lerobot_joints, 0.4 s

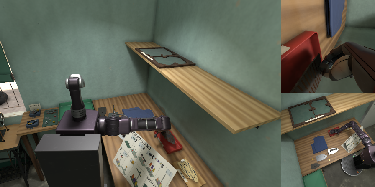R joints 62 79 -111 78 -21 -23 72, 432 -583 74, 18 -69 -70, 95 30 -5, 9, tips 13 29 105, 21 51 106, 6 51 105, -9 36 47, -18 35 43. Torso joints 748. Base. Camera -566 -212 1048, 85 -11 -51, -9 -99 8
{"j1.pos": 61.6, "j2.pos": 79.1, "j3.pos": -111.3, "j4.pos": 78.2, "j5.pos": -21.2, "j6.pos": -22.6, "j7.pos": 71.8, "grip.pos": 11, "thumb_x.pos": 13.0, "thumb_y.pos": 29.2, "thumb_z.pos": 104.5, "index_x.pos": 20.6, "index_y.pos": 50.6, "index_z.pos": 105.8, "middle_x.pos": 5.6, "middle_y.pos": 50.6, "middle_z.pos": 105.3, "ring_x.pos": -8.9, "ring_y.pos": 36.2, "ring_z.pos": 46.9, "little_x.pos": -18.4, "little_y.pos": 35.1, "little_z.pos": 42.9, "t1.pos": 747.9, "forward.pos": 0.0, "left.pos": 0.0, "turn_left.pos": 0.0}

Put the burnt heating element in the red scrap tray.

{"j1.pos": 57.1, "j2.pos": 75.1, "j3.pos": -111.4, "j4.pos": 73.4, "j5.pos": -29.2, "j6.pos": -24.6, "j7.pos": 82.9, "grip.pos": 0, "thumb_x.pos": 13.5, "thumb_y.pos": 49.2, "thumb_z.pos": 96.5, "index_x.pos": 18.1, "index_y.pos": 39.6, "index_z.pos": 101.8, "middle_x.pos": 5.1, "middle_y.pos": 43.6, "middle_z.pos": 102.3, "ring_x.pos": -9.1, "ring_y.pos": 36.4, "ring_z.pos": 46.6, "little_x.pos": -18.1, "little_y.pos": 35.1, "little_z.pos": 43.1, "t1.pos": 748.3, "forward.pos": 0.1, "left.pos": 0.0, "turn_left.pos": 0.0}
